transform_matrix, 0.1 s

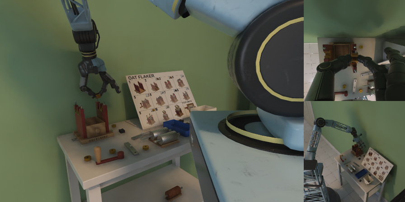R 560 -594 1001, 4 -34 -94, -81 -57 17, 11, tips 0 -18 175, 30 95 176, 0 16 177, -30 96 176. Base. Camera 216 295 1155, 9 -97 -22, -100 -9 -4
matrix: 0.590 -0.806 0.044 0.560 -0.750 -0.568 -0.340 -0.594 0.299 0.168 -0.939 1.001; gripper: 0.011; thumb: 0.000 -0.018 0.175; index: 0.030 0.095 0.176; middle: 0.000 0.016 0.177; ring: -0.030 0.096 0.176
base: 0.000 0.000 0.000

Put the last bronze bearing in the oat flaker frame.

matrix: 0.591 -0.805 0.051 0.562 -0.745 -0.570 -0.347 -0.600 0.308 0.167 -0.937 0.986; gripper: 0.000; thumb: 0.000 0.001 0.166; middle: 0.000 -0.015 0.162; ring: -0.030 0.094 0.177
